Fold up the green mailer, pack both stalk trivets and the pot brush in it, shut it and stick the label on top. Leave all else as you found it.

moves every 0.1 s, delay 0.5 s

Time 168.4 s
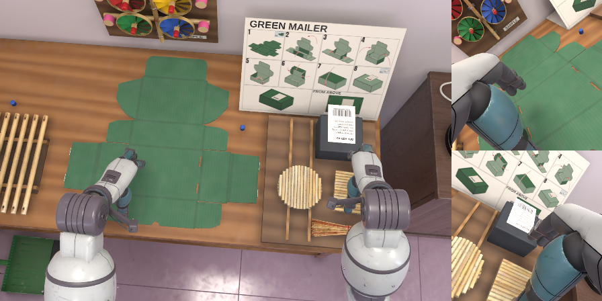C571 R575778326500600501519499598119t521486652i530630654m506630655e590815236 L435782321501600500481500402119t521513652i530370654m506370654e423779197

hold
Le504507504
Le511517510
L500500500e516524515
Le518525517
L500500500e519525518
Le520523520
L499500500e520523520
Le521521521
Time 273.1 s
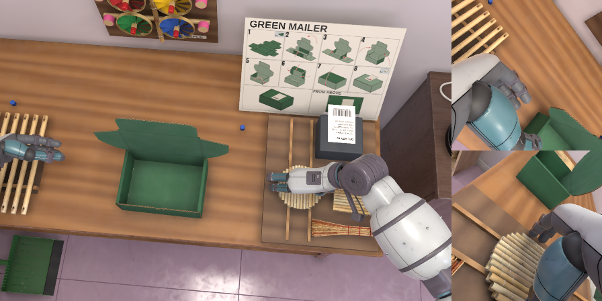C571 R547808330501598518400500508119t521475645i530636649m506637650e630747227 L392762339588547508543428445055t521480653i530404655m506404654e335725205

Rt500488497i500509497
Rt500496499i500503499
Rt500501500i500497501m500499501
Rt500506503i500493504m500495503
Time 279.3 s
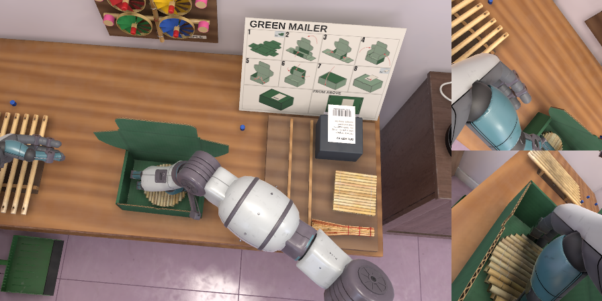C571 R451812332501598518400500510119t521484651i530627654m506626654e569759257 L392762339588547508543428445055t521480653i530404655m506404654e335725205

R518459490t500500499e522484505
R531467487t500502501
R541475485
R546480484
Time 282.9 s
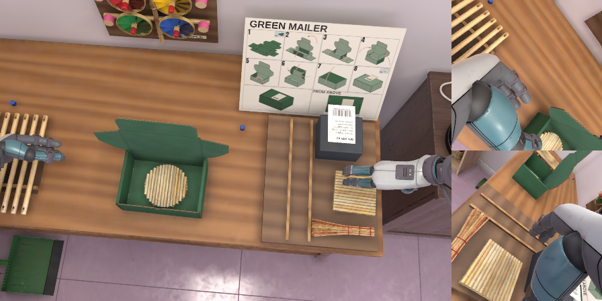C571 R592779326502598518401500512119t521479648i530637650m506637651e650727211 L392762339588547508543428445055t521480653i530404655m506404654e335725205

R491537500
R495531499
R499526499e496507500
R500523500500501500500
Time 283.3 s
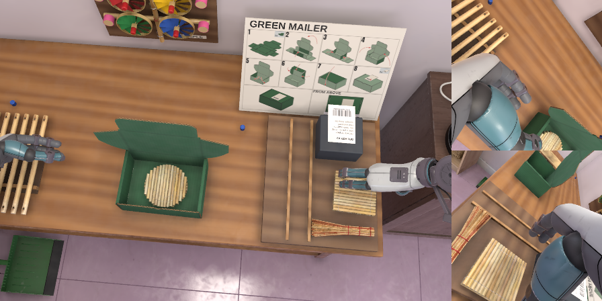C571 R590787326502598517401500511119t521479648i530636650m506637651e649730211 L392762339588547508544428445055t521480653i530404655m506404654e335725205

R500514501
hold
hold
R500499499
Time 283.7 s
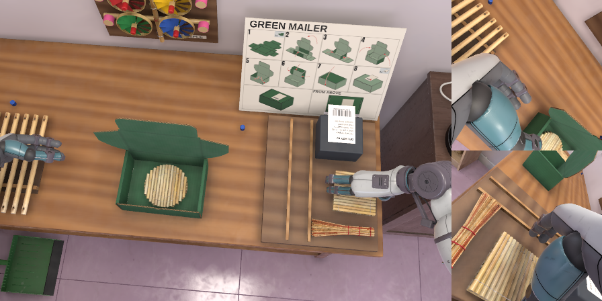C571 R586803327502598517401500512119t521480648i530636650m506637651e645737212 L392762339588547508543428445055t521480653i530404655m506404654e335725205

hold
hold
Rt500502502i500498502m500498502
Rt500505504i500494504m500494504
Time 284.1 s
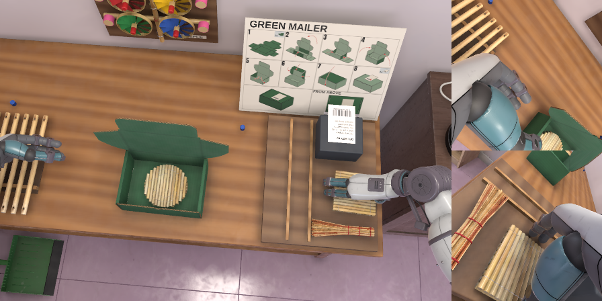C571 R586809327502598517401500512119t521480648i530636650m506637651e644739212 L392762339588547508543428445055t521480653i530404655m506404654e335725205

Rt500509504i500491504m500491503
Rt500510503i500489503m500489502
Rt500511502i500489502m500489501
Rt500507501i500491500m500489500
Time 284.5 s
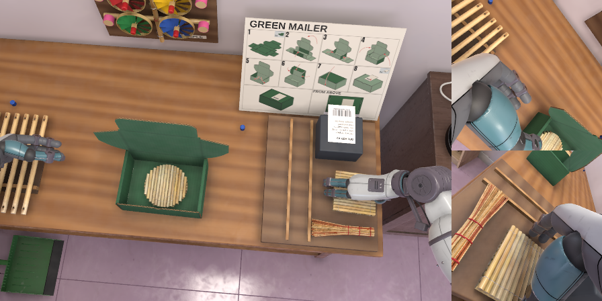C571 R586809326502598517401500512119t521480648i530636650m506636651e644739212 L392762339588547508543428445055t521480653i530404655m506404654e335725205

Rt500494498i500499500m501500500
Rt500503501i499496501m500499500
Rt500513503i499492503m500498501
Rt500519504i499487503m500494501
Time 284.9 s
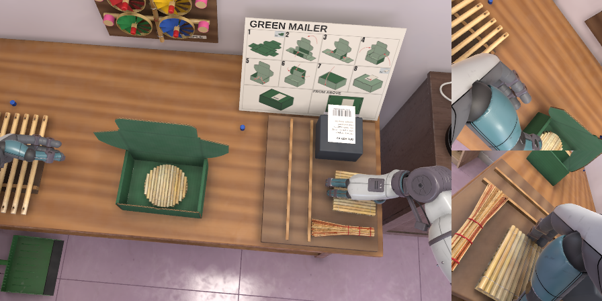C571 R586809326502598517401500512116t521490652i530625654m506626654e644739212 L392762339588547508543428445055t521480653i530404655m506404654e335725205

hold
Rt501521505i500482501m500489500
hold
Rt501522504
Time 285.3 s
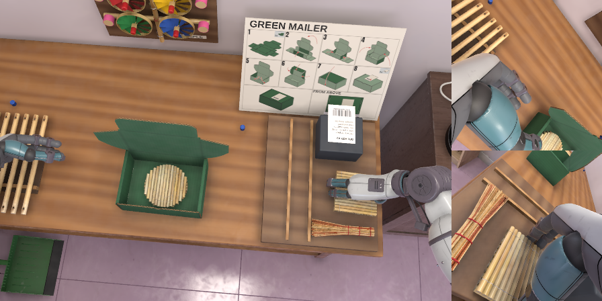C571 R586809326502598517401500512114t521488652i530622655m506623654e644739212 L392762339588547508543428445055t521480653i530404655m506404654e335725205

Rt501524505i500486501m500493500
hold
hold
R501490500
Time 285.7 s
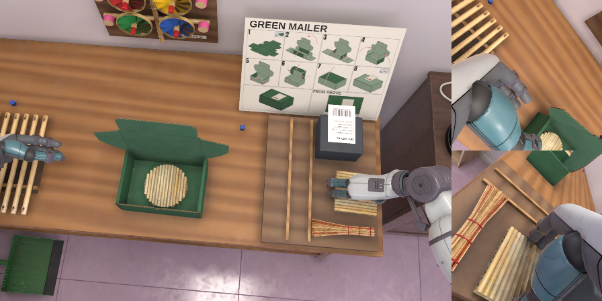C571 R586808326502598517401500512111t521488652i530619655m506620655e644739212 L392762339588547508543428445055t521480653i530404655m506404654e335725205

R501478500
R501464501
R499458500
R492457499
R483463498500499500500
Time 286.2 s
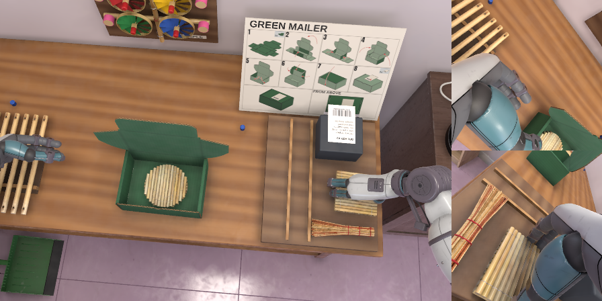C571 R586808326503598517401501512111t521488652i530619655m506620655e644739212 L392762339588547508543428445055t521480653i530404655m506404654e335725205

R469476497e499494508
R456488496e495501511
R448495495e491507513
R446496494e488509515
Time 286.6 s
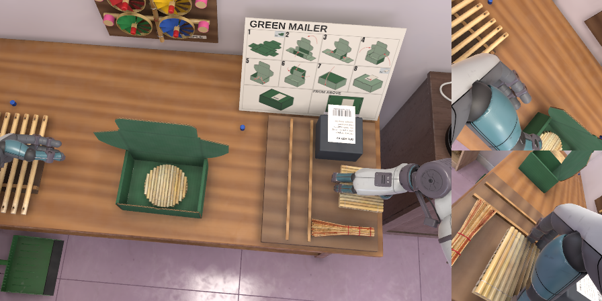C571 R586793326502598518401500512111t521488652i530619655m506620655e646734212 L392762339588547508543428445055t521480653i530404655m506404654e335725205

R445495494e486509516
R446496494e484510517
R446497494500499501500e483511519
R446497494
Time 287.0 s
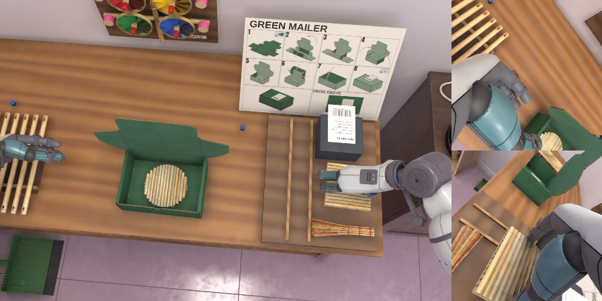C571 R571785325503598518401500512111t521488652i530619655m506620655e646732215 L392763339588547508543428445055t521480653i530404655m506404654e335725205

R447497494
R447496495
R446496494
R446497494
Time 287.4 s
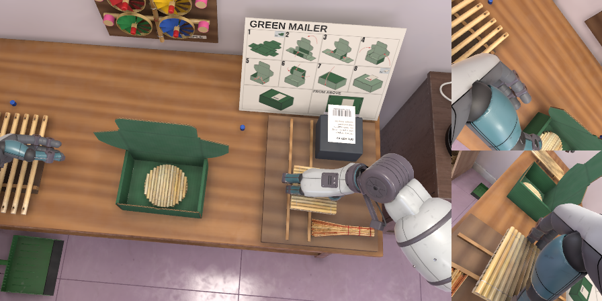C571 R549783322503598518401501512111t521488652i530619655m506620655e640736222 L392762339588547508543428445055t521480653i530404655m506404654e335725205

R446497498
R447498503
R447500507e464507528
R447502510e461505528
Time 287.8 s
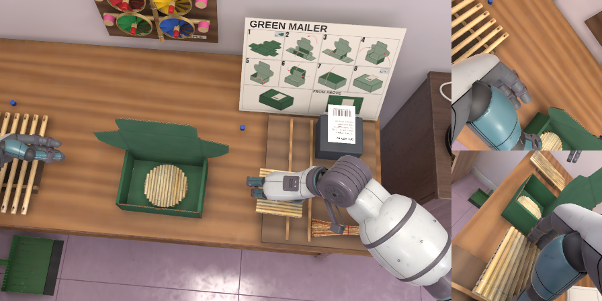C571 R526781319502598518401500511111t521488652i530619655m506620655e632740230 L392762339588547508543428445055t521480653i530404655m506404654e335725205

R447501513500499501500
R447501512
R448501512
R448502512
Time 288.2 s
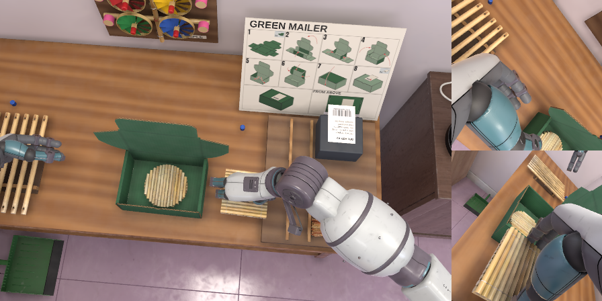C571 R504781319502598517401500511111t521488652i530619655m506620655e619745241 L392762339588547508544428445055t521480653i530404655m506404654e335725205

R449505513
R451510512t500522504m500492500
R456520511
R463529510
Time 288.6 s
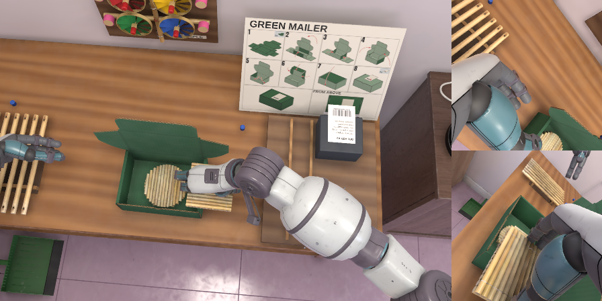C571 R482781324502599517400500510111t521488652i530619655m506620655e601748252 L392762339588547508543428445055t521480653i530404655m506404654e335725205

R476536508
R488538505
R497537502e495512494
R500533501
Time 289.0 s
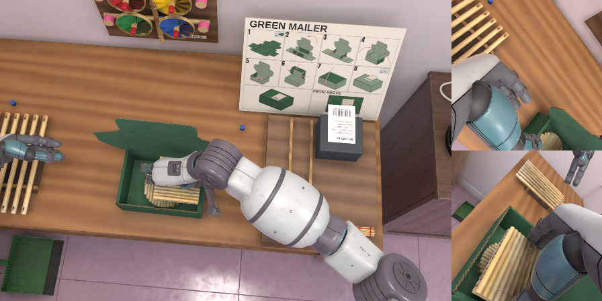C571 R461784329502599517400500510111t521488652i530619655m506620655e582749260 L392762339588547508544428445055t521480653i530404655m506404654e335725205

R502526500
R501518500
R501510500
R500504500
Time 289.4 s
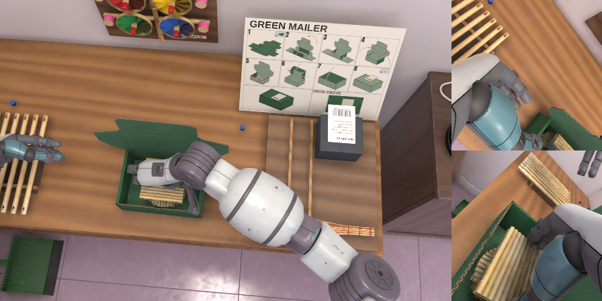C571 R451799332502599517400500510111t521488652i530619655m506619655e571754260 L392762339588547508543428445055t521480653i530404655m506404654e335725205

hold
hold
Rt501517504i500489501m500494500
R500501500t500505501i500496500m500498500
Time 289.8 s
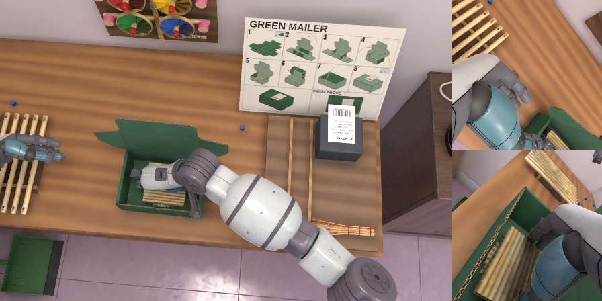C571 R452808332501598518400500510111t521488652i530619655m506619655e570757258 L392762339588547508543428445055t521480653i530404655m506404654e335725205

Rt500499500i500501500m500501500
R501499500
R501492500i500501500m500501500
R500484500t500500499i500501500m500501500
R500475499t500497498i500503500m500503500
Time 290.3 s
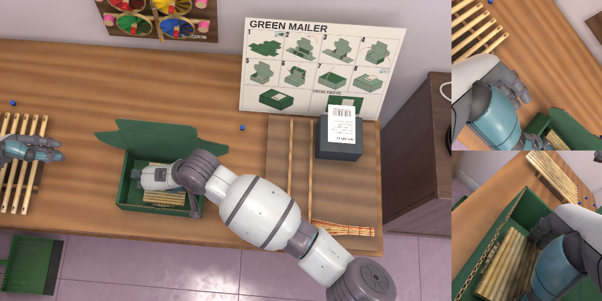C571 R452808332502598518400500510111t520487652i530618655m506619655e569757258 L392762339588547508543428445055t521480653i530404655m506404654e335725205

R500470498t500491496i500506500m500510500
R499462498t501489494i500514495m500515496
R499459497i500512495m500513496
R500472498t500497498i500509496
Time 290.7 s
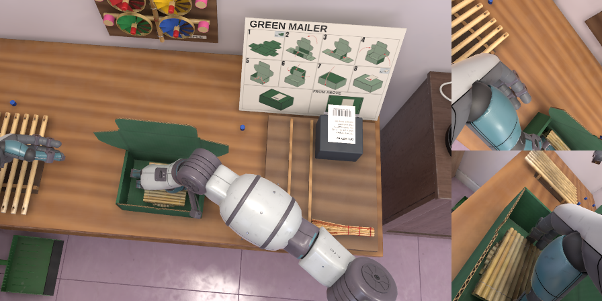C571 R452806332501598518400500510114t520486652i530620655m506621655e570757258 L392762339588547508543428445055t521480653i530404655m506404654e335725205

R500489499t501500500
Rt502501501
Rt503502501
R502499500500501500500t499499499i500498501m500498501
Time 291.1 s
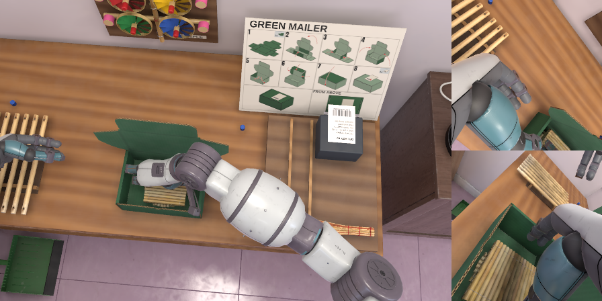C571 R452793331501598518400499510119t521477647i530631652m506633653e571753261 L392762339588547508543428445055t521480653i530404655m506404654e335725205

R512494495500511500500t498502501i500494503m500494503
R522488491500521500500t498505503i500491505m500491504
R528485488500527500500t499509505i500490504m500489503
R529485488500527500500t500510505i500489502m500489501
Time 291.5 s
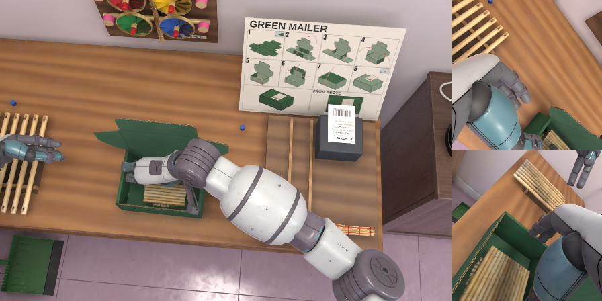C571 R452788330501598518400499510119t523476646i530637650m506637651e572751262 L392762339588547508543428445055t521480653i530404655m506404654e335725205

R531486489500527500500t500511504i500491501m500489500
R534488490500525499500t500510503i500492500m500490500e522503488
R540491491500523499500t500509501i500492500m500490500e525502487
R547494491500522499500t500507500i500490500m500489500e528503484
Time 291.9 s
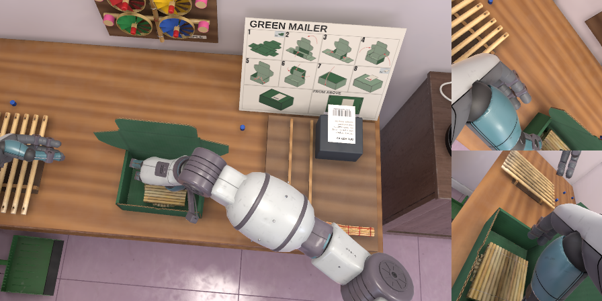C571 R458784328505598517404499529119t521479648i530630653m506630654e577752260 L392762339588547508543428445055t521480653i530404655m506404654e335725205

R551496491500521499500t500507500i500490500m500489500e530504481
R552495492500520499500t500508500i500489500m500489500e529502481
R551495492499520499500t500510500i500489500m500489500e528500481
R551497491499520499500t500511500i500489500m500489500e528500481
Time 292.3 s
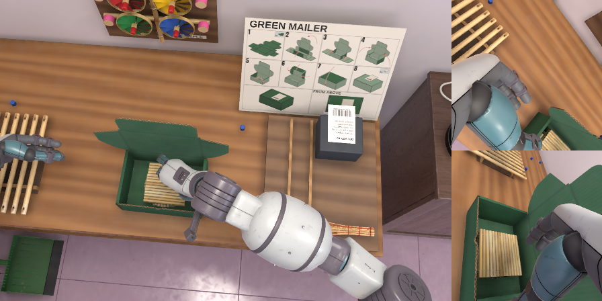C571 R472779324510598514422499562104t521492653i530617655m506616655e586755255 L392762339588547509543428445055t521480653i530404655m506404654e335725205

R550497491500518499500t500511500i500489500m500495500
R551500489500515499500t500511500i500495500m500495500
R551501487499512499500t500511500i500496500m500496500
R551502486499510499500t500511500
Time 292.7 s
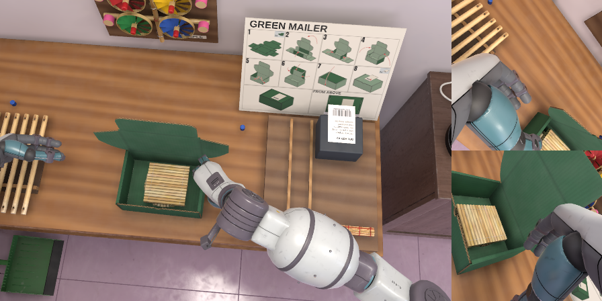C571 R495776320514599510447499585077t521504653i530602655m506601655e602756245 L392762339588547509543428445055t521480653i530404655m506404654e335725205

R550503486499510499500t500502499i500495499e535490472
R550504486499510499500t500499500i500499500
R550503486500509499500t500501500
R550503486500509499500t500504500i500499500m500499500
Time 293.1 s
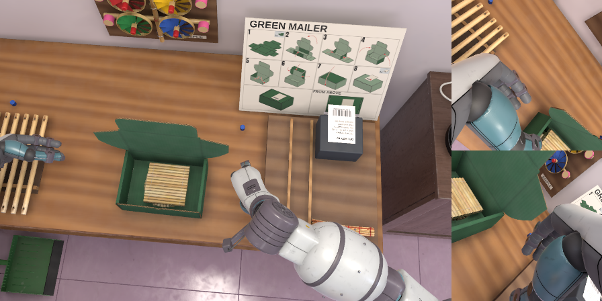C571 R514776316515599507466499594057t521516653i530593655m506594655e611756238 L392762339588547509543428445055t521480653i530404655m506404654e335725205

R550502486500510500500t501511499i500494499m500497499
R550502486500510500500t500502500i500501500m500501500
R550504486499510499500e530478468
R550503486499510499500e529475468
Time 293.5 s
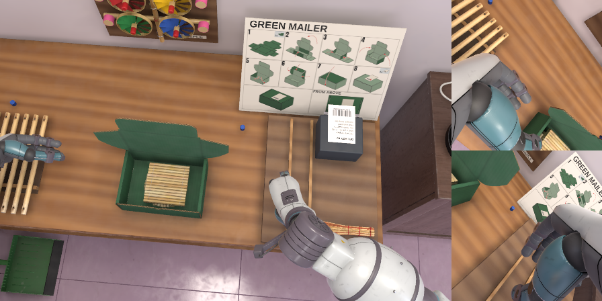C571 R535777310516599504480499598050t521521653i530590654m506591655e626753226 L392762339588547509543428445055t521480653i530404655m506404654e335725205

R550502486500510500500e528473467
R546503487500509500500e525474468
R529502492
R511500497
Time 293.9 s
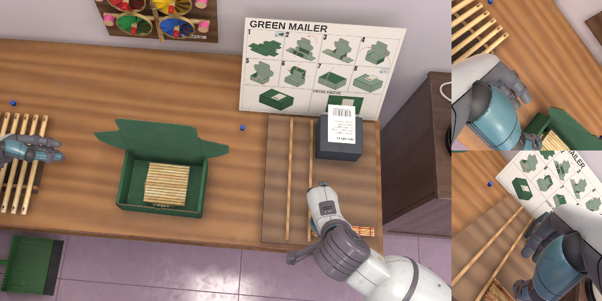C571 R559778304517599502496499600044t522526653i530590655m506591654e643745208 L392762339588547509543428445055t521480653i530404655m506404654e335725205

hold
hold
hold
R500499500500501500500
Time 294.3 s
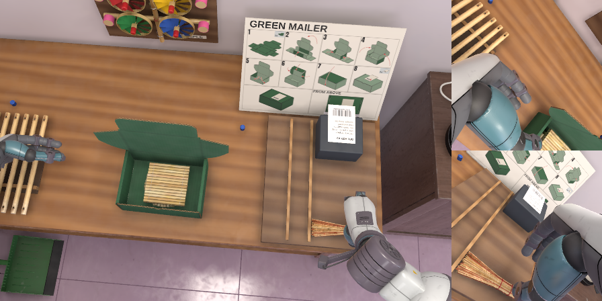C571 R576779299517599499507499600046t521525653i530591655m506592655e651736197 L392762339588547508543428445055t521480653i530404655m506404654e335725205

R501510501500500503500
R501528504500499507500
R502542505501499510500
R502544506501499511500
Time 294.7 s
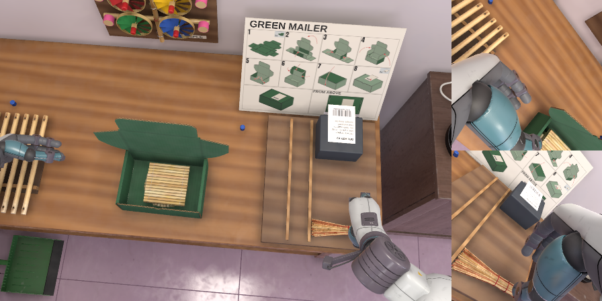C571 R577779299517599499507499600046t521525653i530591655m506592655e653734195 L392763339588547508543428445055t521480653i530404655m506404654e335725205

R502539504501499509500
R501532502501500506500
R500526501
R499524501
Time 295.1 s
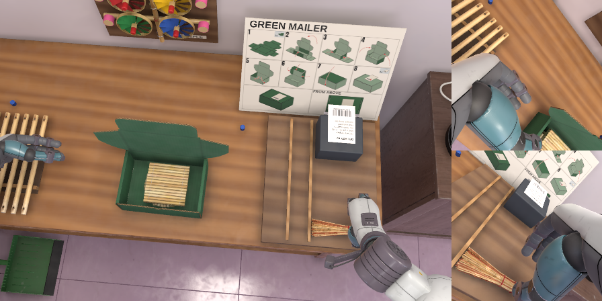C571 R577787300511599499507500600046t521525653i530591655m506592655e653735194 L392762339588547508543428445055t521480653i530404655m506404654e335725205

R500519500
hold
R500501500
hold
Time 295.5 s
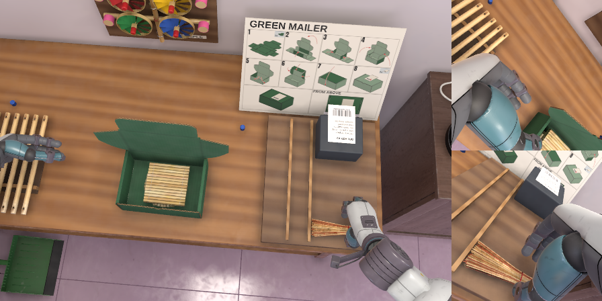C571 R577802301500600500506500600046t521525653i530591655m506592655e653739188 L392762339588547508544428445055t521480653i530404655m506404654e335725205

hold
Rt500503500i500496500m500496500
Rt500505500i500495500m500495500
Ri500495500m500495500
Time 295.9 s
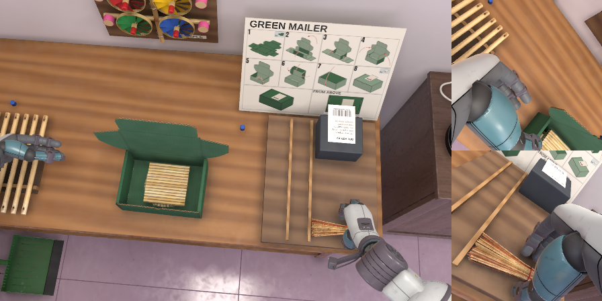C571 R577808301500600500506500600046t521525653i530591655m506592655e651742187 L392762339588547508543428445055t521480653i530404655m506404654e335725205

Rt500504500i500495500m500495500
Rt500504500i500495500m500495500
Rt500504500i500495500m500495500
Rt500504500i500495500m500495500
Rt500504500i500495500m500495500
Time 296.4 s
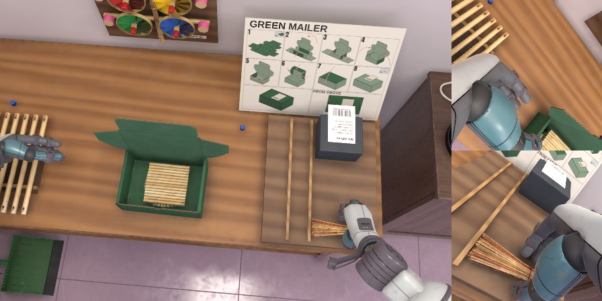C571 R577808301500600500506500600041t521527653i530588655m506588655e651742187 L392762339588547508543428445055t521480653i530404655m506404654e335725205

Rt500504500i500495500m500495500
Rt499500500i500499500m500495500
Rt500499500m500495500
Rt500505499i500496499m500499499
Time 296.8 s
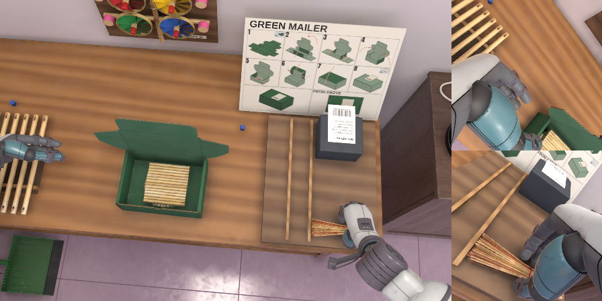C571 R577808301500600500506500600030t522532653i530582655m506582655e651742187 L392762339588547508543428445055t521480653i530404655m506404654e335725205

Rt501511497i500493498m500499498
Rt501516496i500491497m500498498
hold
Rm500496499
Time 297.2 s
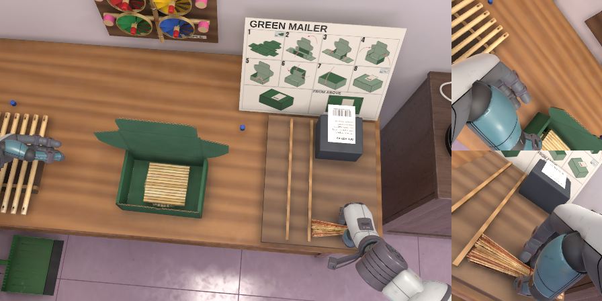C571 R577808301500600500506500600023t522534654i530578655m506577655e651742187 L392762339588547508543428445055t521480653i530404655m506404654e335725205

hold
hold
R500489500e504492502
R500477500
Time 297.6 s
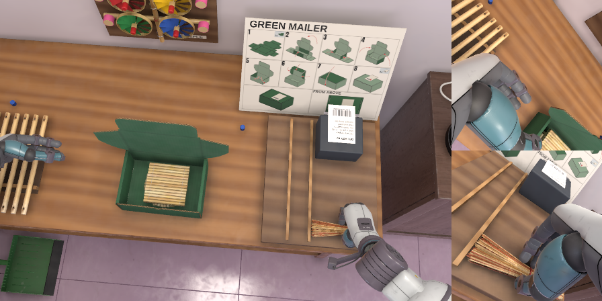C571 R577808301500600500506500600021t521536653i530577655m506577654e651742187 L392762339588547508543428445055t521480653i530404655m506404654e335725205

R500464501
R499461500
R493460502
R484465504
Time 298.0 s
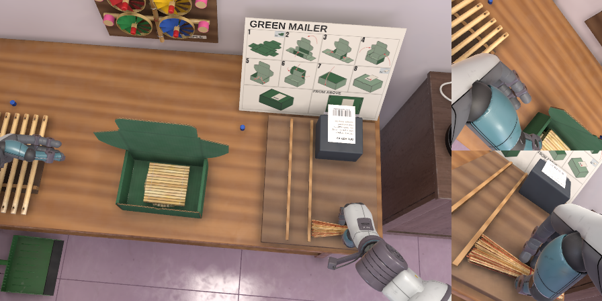C571 R577808301500600500506500600021t521536653i530577654m506576654e652741187 L392762339588547508543428445055t521480653i530404655m506404654e335725205

R469477508
R457489511
R450496513500501500500e468533539
R448495514e466530541
